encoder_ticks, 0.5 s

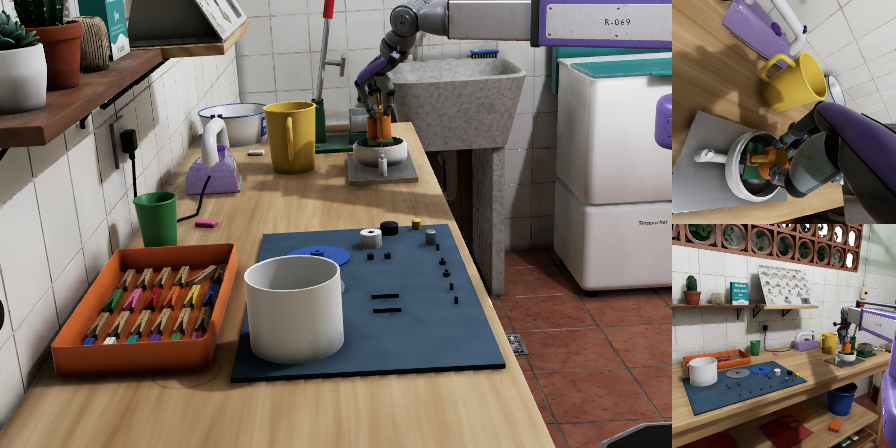R joints 63 91 153 -11 -56 -8, 357 -666 147, -26 -8 -96, 54 -84 -7, 17, tips 14 31 122, 24 63 123, 6 62 122, -8 29 70, -16 30 59. Torso joints 687. Base. Camera 1371 894 513, -47 -82 -32, -86 51 -6
2765,3078,153,1924,1406,1958,17,14,31,122,24,63,123,6,62,122,-8,29,70,-16,30,59,687,0,0,2048

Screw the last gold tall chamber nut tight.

2784,3077,148,2025,1429,1773,21,15,29,122,24,65,123,6,65,123,-8,30,72,-16,31,62,687,0,0,2048
